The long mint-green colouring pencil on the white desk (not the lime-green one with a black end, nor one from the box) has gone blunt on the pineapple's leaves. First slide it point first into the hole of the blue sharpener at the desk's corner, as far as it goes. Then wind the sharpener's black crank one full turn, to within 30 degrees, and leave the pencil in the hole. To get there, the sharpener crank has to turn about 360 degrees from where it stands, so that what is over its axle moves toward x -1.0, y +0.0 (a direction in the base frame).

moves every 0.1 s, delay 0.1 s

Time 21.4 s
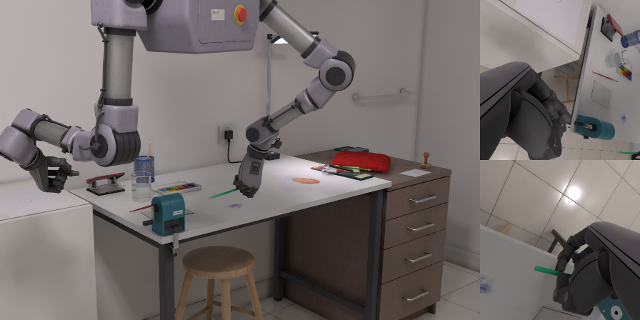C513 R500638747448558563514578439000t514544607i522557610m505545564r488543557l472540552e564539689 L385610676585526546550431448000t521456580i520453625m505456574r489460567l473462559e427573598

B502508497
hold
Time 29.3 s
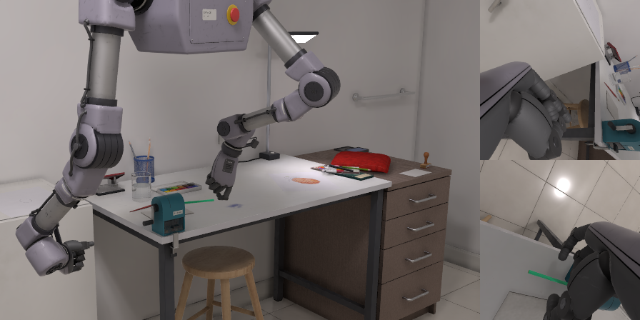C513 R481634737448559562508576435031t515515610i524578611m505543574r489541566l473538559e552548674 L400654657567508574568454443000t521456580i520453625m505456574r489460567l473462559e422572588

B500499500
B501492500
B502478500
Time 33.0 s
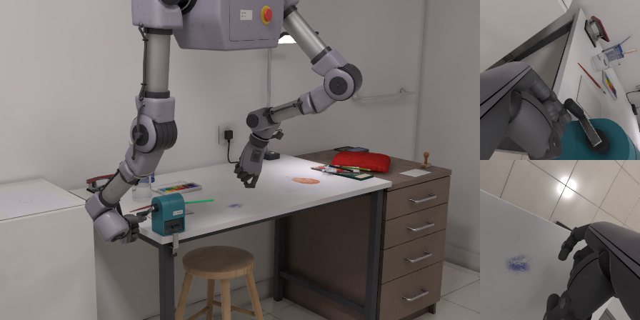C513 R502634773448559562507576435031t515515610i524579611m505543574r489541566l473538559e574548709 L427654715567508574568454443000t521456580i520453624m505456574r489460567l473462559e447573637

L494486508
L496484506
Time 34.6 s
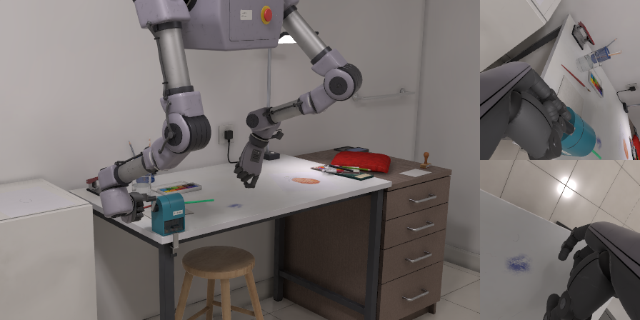C513 R502634773448559562507576435031t515515610i524579611m505543574r489541566l473538559e574548709 L434637706567508574568454443000t521456580i521449626m505456574r489460567l473462559e469569621

L509510489
L507512491i500505498
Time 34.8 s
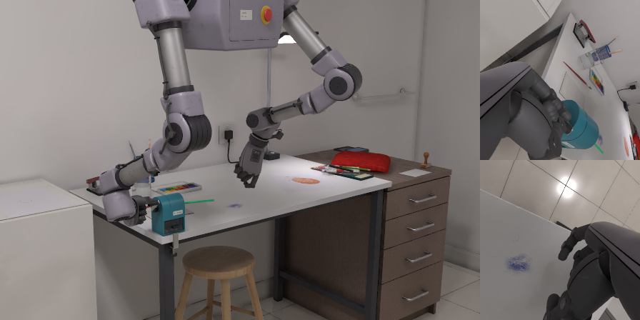C513 R502634773448559562507576435031t515515610i524579611m505543574r489541566l473538559e574548709 L436639704567508574568454443000t521456580i521450625m505456574r489460567l473462559e469569620

L506514492
L504516495
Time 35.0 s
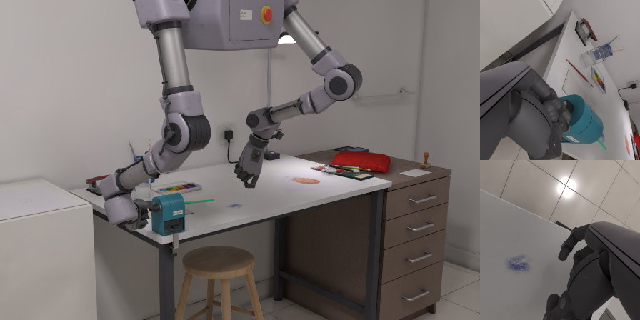C513 R502634773448559562507576435031t515515610i524579611m505543574r489541566l473538559e574548709 L437642702567508574568454443000t521456580i520453624m505456574r489460567l473462559e468569620

L502517497i500499501
L500518499i500499501
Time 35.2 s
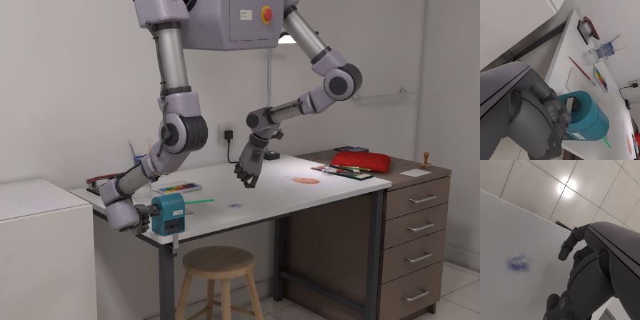C513 R502634773448559562507576435031t515515610i524579611m505543574r489541566l473538559e574548709 L437645702567508574568454443000t521456580i520452625m505456574r489460567l473462559e465570621

L499517501
L497516503i500504498
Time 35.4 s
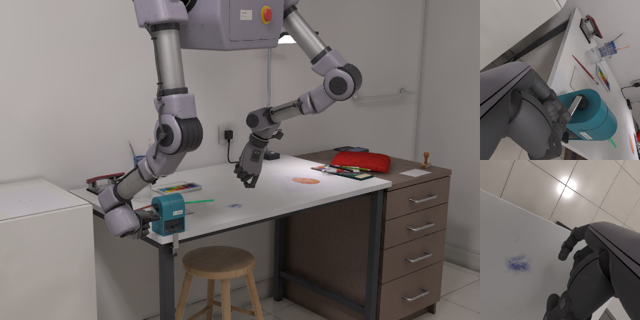C513 R502634773448559562507576435031t515515610i524579611m505543574r489541566l473538559e574548709 L437649702567508574568454443000t521456580i520452625m505456574r489460567l473462559e462571623

L495515506i500503499
L493513509
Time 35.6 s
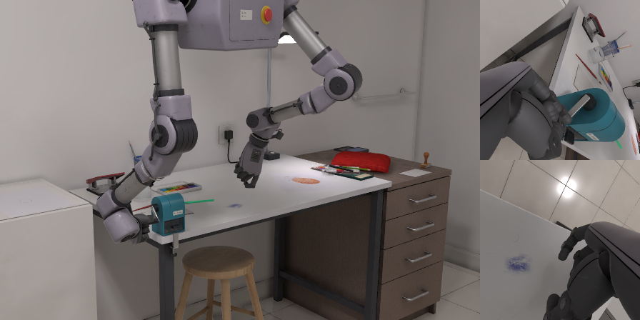C513 R502634773448559562507576435031t515515610i524579611m505543574r489541566l473538559e574548709 L436652703567508574568454443000t521456580i520456624m505456574r489460567l473462559e458572626

L492511510i500501500
L492508508i500499500
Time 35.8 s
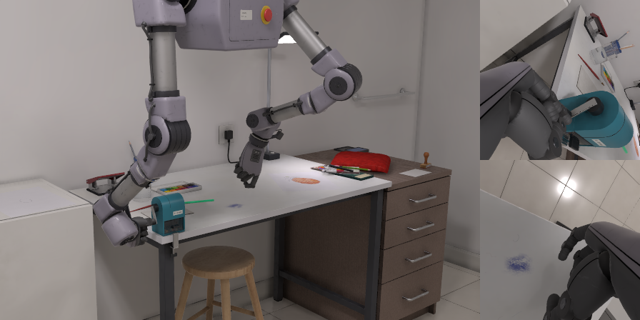C513 R502634773448559562507576435031t515515610i524579611m505543574r489541566l473538559e574548709 L435655705567508574568454443000t521456580i520456623m505456574r489460567l473462559e454572630

L492506505
L491503498i500497501
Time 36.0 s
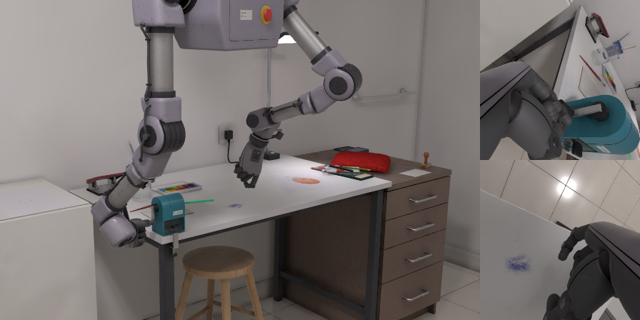C513 R502634773448559562507576435031t515515610i524579611m505543574r489541566l473538559e574548709 L433656706567508574568454443000t521456580i520456623m505456574r489460567l473462559e451573632

L488501491
L483497485i500498501
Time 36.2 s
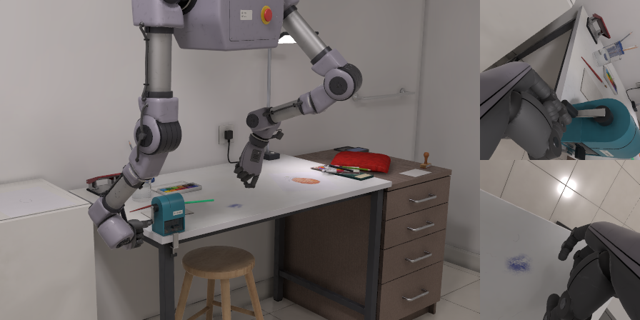C513 R502634773448559562507576435031t515515610i524579611m505543574r489541566l473538559e574548709 L431656704567508574568454443000t521456580i520454624m505456574r489460567l473462559e449573631

L479495480
L476491477
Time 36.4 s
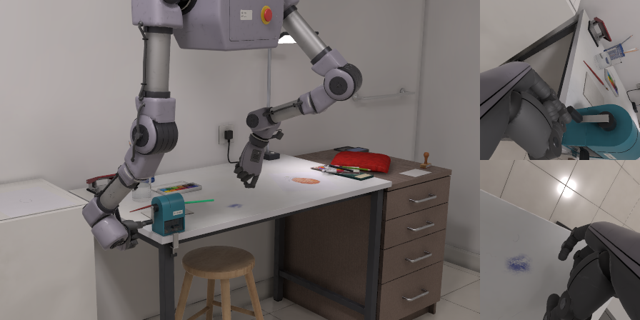C513 R502634773448559562507576435031t515515610i524579611m505543574r489541566l473538559e574548709 L427655700567508574568454443000t521456580i520453624m505456574r489460567l473462559e447572628

L474489478
L479490483
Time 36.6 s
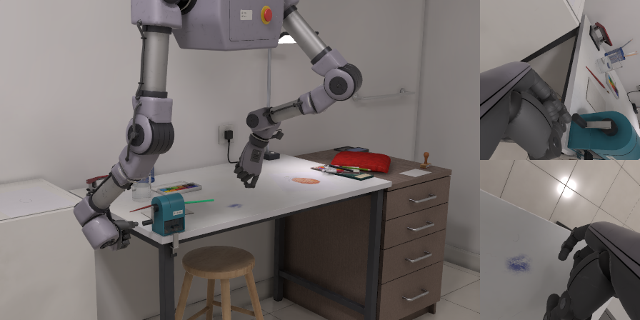C513 R502634773448559562507576435031t515515610i524579611m505543574r489541566l473538559e574548709 L421653696567508574568454443000t521456580i520453624m505456574r489460567l473462559e445572624

L485493489
L493496495
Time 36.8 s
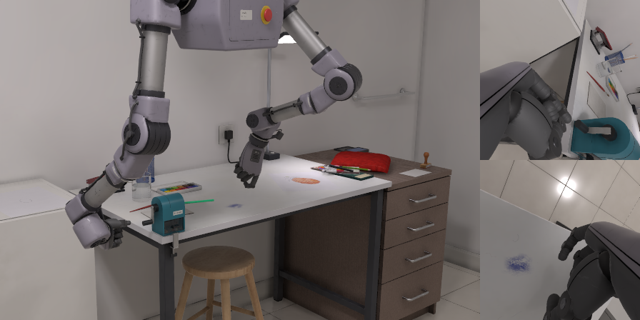C513 R502634773448559562507576435031t515515610i524579611m505543574r489541566l473538559e574548709 L418651693567508574568454443000t521456580i520453624m505456574r489460567l473462559e444571622

hold
hold
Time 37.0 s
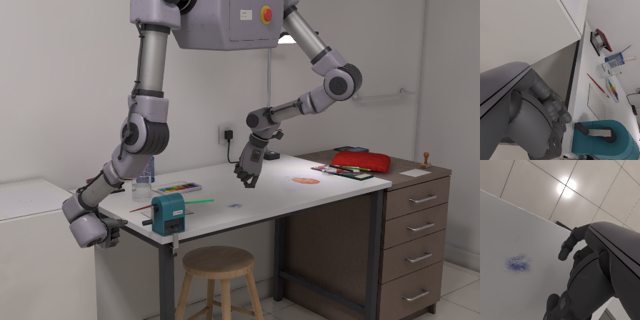C513 R502634773448559562507576435031t515515610i524579611m505543574r489541566l473538559e574548709 L417651692567508574568454443000t521456580i520453624m505456574r489460567l473462559e444571621

hold
hold
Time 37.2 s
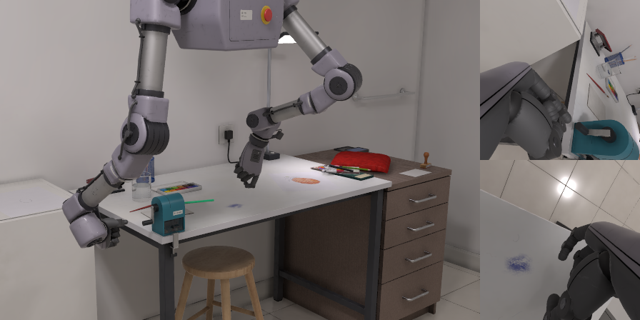C513 R502634773448559562507576435031t515515610i524579611m505543574r489541566l473538559e574548709 L417651693567508574568454443000t521456580i520453624m505456574r489460567l473462559e444571621

hold
hold
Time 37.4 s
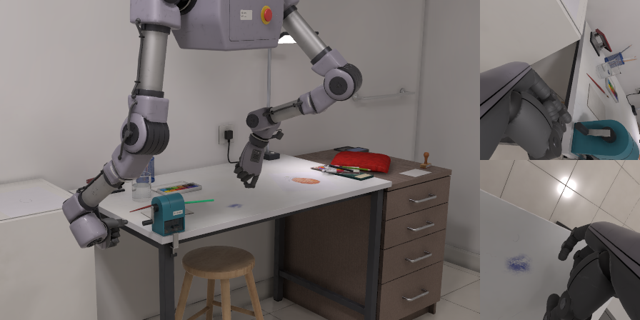C513 R502634773448559562507576435031t515515610i524579611m505543574r489541566l473538559e574548709 L417651693567508574568454443000t521456580i520453624m505456574r489460567l473462559e444571622

hold
hold
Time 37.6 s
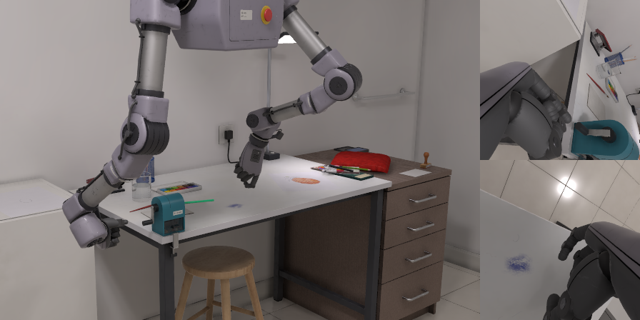C513 R502634773448559562507576435031t515515610i524579611m505543574r489541566l473538559e574548709 L417651693567508574568454443000t521456580i520453624m505456574r489460567l473462559e444571622

hold
hold
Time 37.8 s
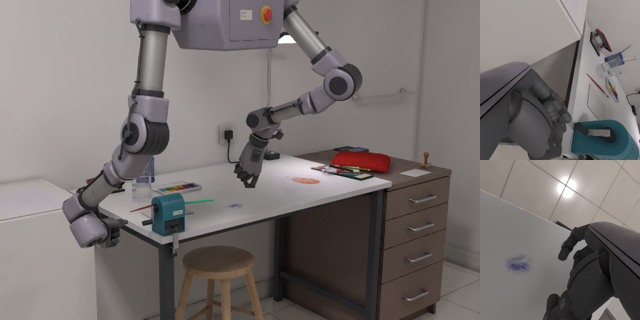C513 R502634773448559562507576435031t515515610i524579611m505543574r489541566l473538559e574548709 L417651693567508574568454443000t521456580i520453624m505456574r489460567l473462559e444571622

done
